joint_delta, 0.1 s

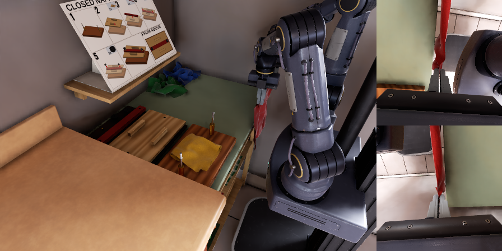R joints -85 22 -117 122 -4 58 -119, 277 -351 136, -7 -8 -99, 100 -1 -7, 2. L joints -50 38 9 97 -14 66 -23, 282 -118 138, -7 0 -100, -100 -1 7, 2. Torso joints 439. Base. Camera 161 797 680, 35 -71 -61, -89 -45 1

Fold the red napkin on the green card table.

R639456674478458467568502 L529535490481489489471498 B500500500
